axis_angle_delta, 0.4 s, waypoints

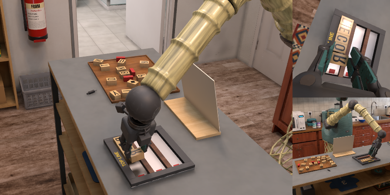R 856 -143 83, -15 -41 -90, -99 10 12, 41. Base. Camera 1303 588 752, -47 -72 -51, -85 53 4

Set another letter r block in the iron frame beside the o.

position: 0.1 -0.1 -0.4; gripper: 3.1
base: 0.0 0.0 0.0
